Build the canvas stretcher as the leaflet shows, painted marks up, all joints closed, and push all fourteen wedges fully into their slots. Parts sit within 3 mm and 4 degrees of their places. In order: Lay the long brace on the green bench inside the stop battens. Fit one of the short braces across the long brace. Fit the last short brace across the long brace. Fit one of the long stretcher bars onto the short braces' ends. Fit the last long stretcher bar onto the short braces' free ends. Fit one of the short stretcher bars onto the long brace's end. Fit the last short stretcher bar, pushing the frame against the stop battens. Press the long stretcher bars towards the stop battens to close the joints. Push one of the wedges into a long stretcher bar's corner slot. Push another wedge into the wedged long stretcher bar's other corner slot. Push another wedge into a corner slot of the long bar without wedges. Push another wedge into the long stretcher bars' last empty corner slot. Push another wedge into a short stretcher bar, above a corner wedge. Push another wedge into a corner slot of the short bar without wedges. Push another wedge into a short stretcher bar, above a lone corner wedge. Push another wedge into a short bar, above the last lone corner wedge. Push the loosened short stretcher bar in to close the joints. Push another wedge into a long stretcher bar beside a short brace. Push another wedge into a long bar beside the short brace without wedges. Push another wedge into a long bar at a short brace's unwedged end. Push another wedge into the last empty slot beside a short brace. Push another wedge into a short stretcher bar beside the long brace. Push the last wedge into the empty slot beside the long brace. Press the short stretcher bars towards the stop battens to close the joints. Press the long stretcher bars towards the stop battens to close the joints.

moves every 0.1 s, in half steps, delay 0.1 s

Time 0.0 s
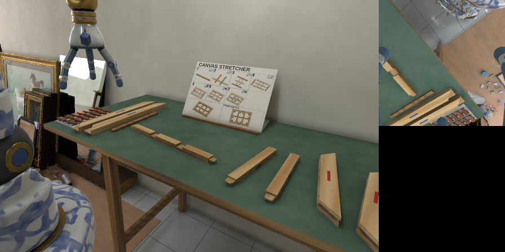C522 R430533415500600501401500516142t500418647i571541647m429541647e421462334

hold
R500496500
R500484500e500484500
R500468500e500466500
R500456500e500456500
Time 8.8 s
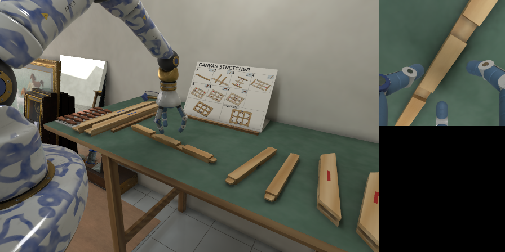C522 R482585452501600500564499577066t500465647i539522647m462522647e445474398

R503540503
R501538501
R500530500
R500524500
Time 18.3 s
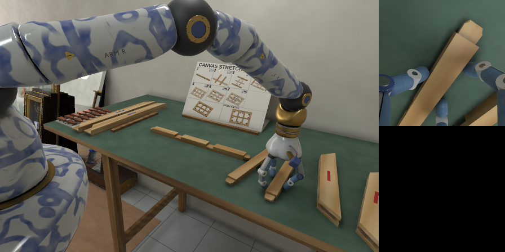C522 R566596387500600500420500560053t500474647i534519647m466519647e499497357

Rt500516498i496497500m503498500
Rt500518495i494494499m505497499
Rt500521492i493490498m506494499
Rt500520489i492485497m507489498
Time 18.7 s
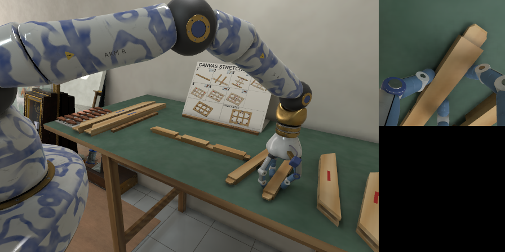C522 R566596387500600500420500560049t500481649i532523647m468522647e499497357

Rt500517490i492480496m507484497
Rt500513491i490479495m508480495
hold
hold
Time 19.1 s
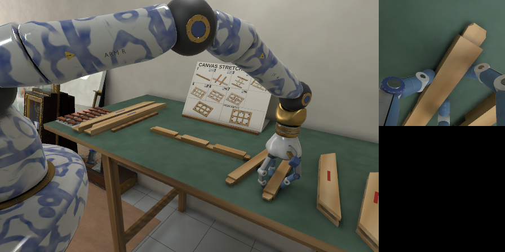C522 R566596387500600500420500560047t500479648i532519647m469519647e499497357

hold
R500470500
R499438501
R486424511
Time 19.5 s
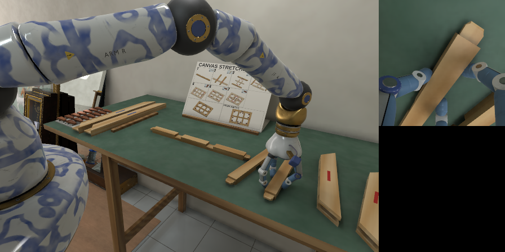C522 R566592387500600500420500560047t500477648i532517647m469517646e498493357

R470430523
R446456542500498500500
R425484560501498499500
R409496572501496499500e454448538
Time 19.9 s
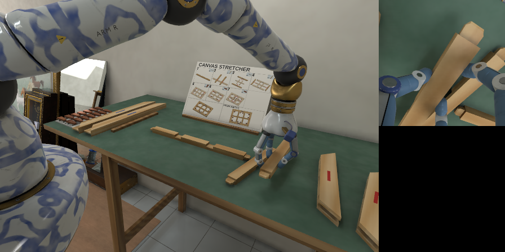C522 R559580392501600500419501559047t500477648i532517647m469517646e493483358

R402498576e451454541
R400498578501496501500e452462540
R402500576501496501500
R405500574503496500500
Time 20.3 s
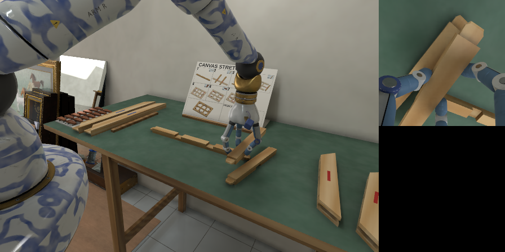C522 R536580410502600501418501557047t500477648i532517647m469517646e480471369

R412500570501496499500
R422502560500496500500
R436512549
R461532531501498501500
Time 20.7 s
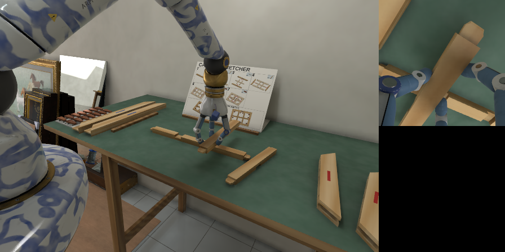C522 R517581424502600502416501555047t500477648i532517647m469517646e472468376

R478546518
R491532508
hold
hold
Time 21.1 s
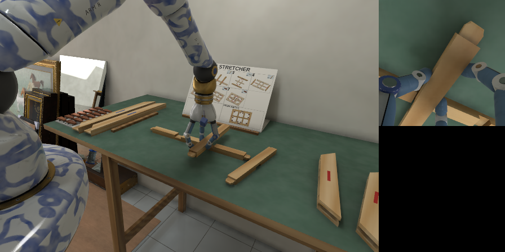C522 R513588428501600502416500554047t500477648i532517647m469517646e473472379

R501500499
R500502500501500499500
R497514500506498495500
R494524500509498492500
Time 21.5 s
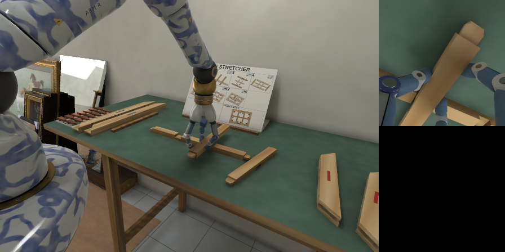C522 R513588428502600503416500554047t500477648i532517647m469517646e473471379

R496524498506498492500
R500514500
R501506501
R504502504
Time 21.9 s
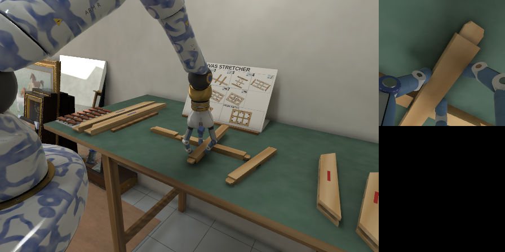C522 R513593428507600506415502553047t500477648i532517647m469517646e472472380

R503500506
R503500506500500503500
R503498503497500508500
R503496500494500514500
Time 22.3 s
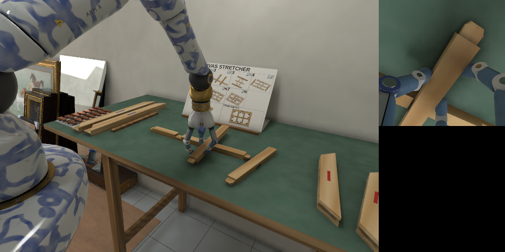C522 R513593429506600506415502553047t500477648i532517647m469517646e473473380

R503496500497500517500
R503500500499500520500
R503502497504500518500
R501504499507500513500
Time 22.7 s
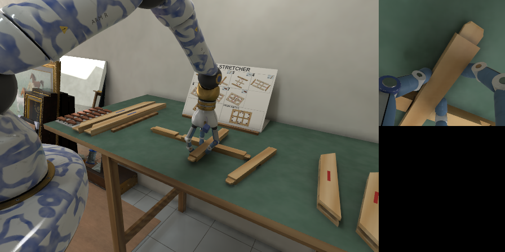C522 R514593429492600504416491553047t500477648i532517647m469517646e479478377

R503504497504500507500
R504502496
R504502496
R504500496
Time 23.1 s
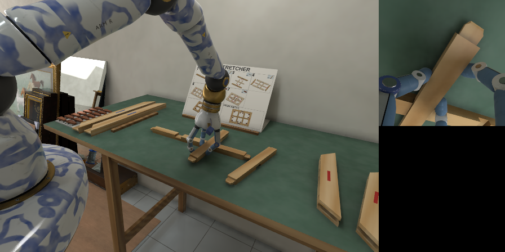C522 R514593428487599506416486553047t500477648i532517647m469517646e481480376

R503502497495500491500
R500504500491500484500
R496506504489500483500
R497508503491500484500
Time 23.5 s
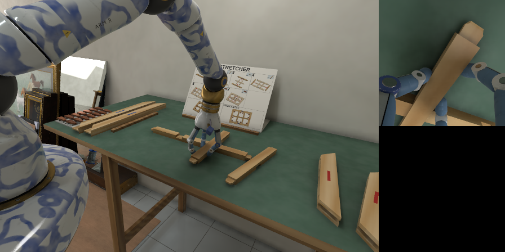C522 R515594428494600501415494553047t500476648i532517647m469517646e478479380

R499508501495500489500
R499506501
hold
hold
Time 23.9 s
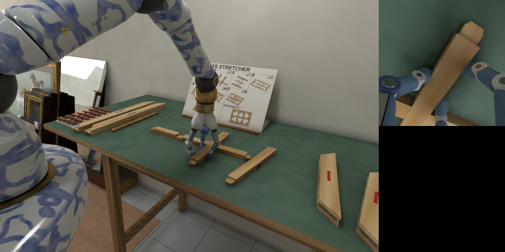C522 R514596428501600498415501553047t500476648i532517647m469517646e475479382

Rt500492500i508505500m493504500
Rt500488499i512507500m488507500
Rt500490497i513507500m488507500
Rt500487498i507505500
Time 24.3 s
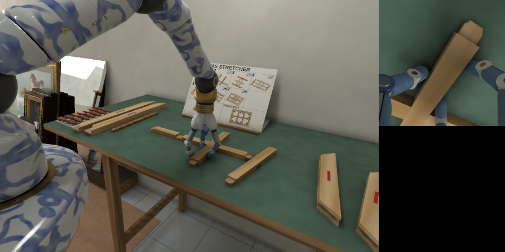C522 R514596428501600498415502553064t500468647i539521647m462521646e475479383

Rt500496500i499500500m500501500
Rt500500502i495498500m505498501
Rt500504501m509496501
Rm505498500
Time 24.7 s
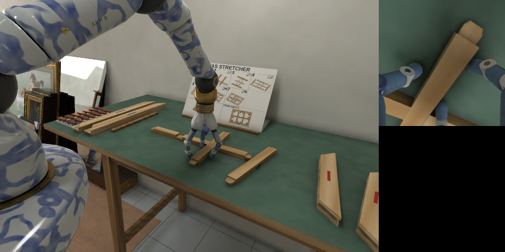C522 R514596428501600498415502553069t500463647i540522647m461522647e475479382

Rt500502500i498499500m501500500
Rm498501500
Rt500501500i499500500m498501500
hold
R499494499
R499468499
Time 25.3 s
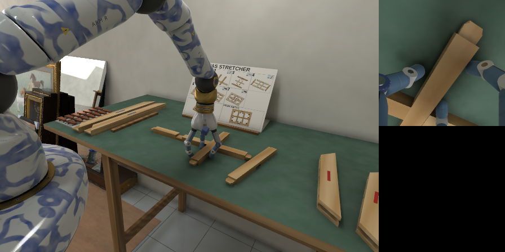C522 R514596428501600498415502553064t500466647i538522647m463521647e475479383

R504442496
R519440476500504500500
R538452453499510501500
R557472432501514501500
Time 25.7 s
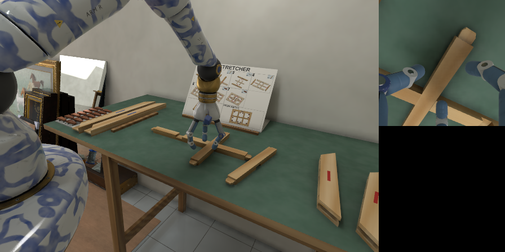C522 R518584423501600498417502556065t500466647i538522647m463521647e474471377

R569492418501516501500
R572500413501518501500
R569502418500518500500
R559506431500514500500
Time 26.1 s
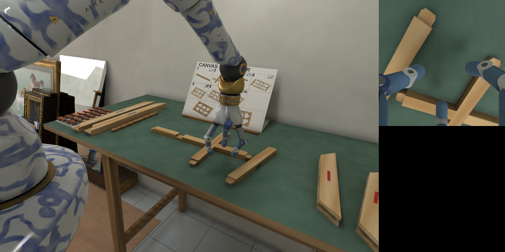C522 R534583405500600499425500566065t500466647i538522647m463521647e481471367

R545510446500510500500
R525506468501506499500
R509502489
hold
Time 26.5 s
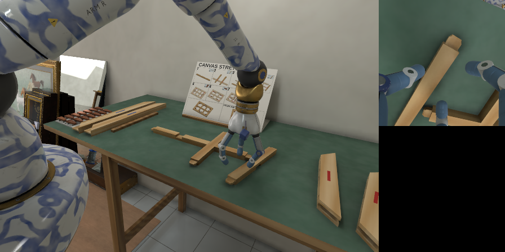C522 R540584398500600500428500570065t500466647i538522647m463521647e485473363

hold
R515516516
R527532529
R522538523
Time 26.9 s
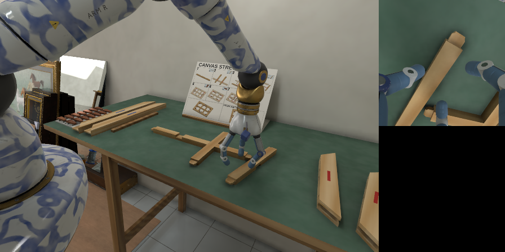C522 R542587400500600500428500570065t500466647i538522647m463521647e486475364

R508536509
R501530501
R499524501500500500500
R497516500
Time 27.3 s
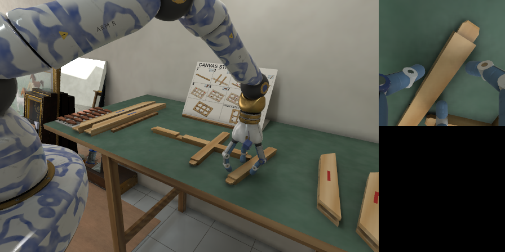C522 R544594402500600500428500570065t500466647i538522647m463521647e489482367

R500508500
hold
hold
hold
Rt500510500i493496500m506497500
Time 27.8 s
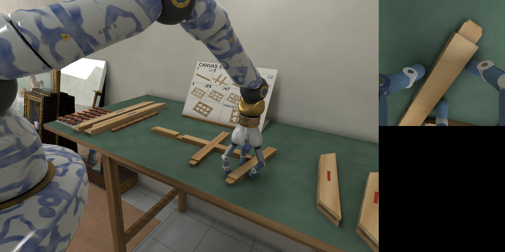C522 R544596402500600500428500570065t500466647i538522647m463521647e490484367

Rt500515500
Rt500515500
Rt500511499
Rt500515497i496496499m502498500
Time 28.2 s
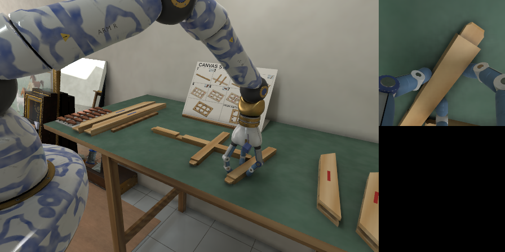C522 R544596402500600500428500570050t500477648i533520647m468520647e490484367

Rt500518494i495494497m503495499
Rt500520492i494490496m504492498
Rt500520490i494486496m505488498
Rt500520488i493481496m506485497
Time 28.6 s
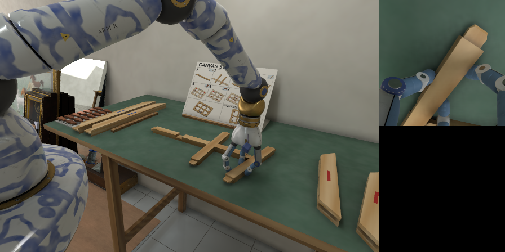C522 R544596402500600500428500570048t500482648i532523646m468522647e489484367

Rt500518489i492480496m507482496
hold
hold
R500470500
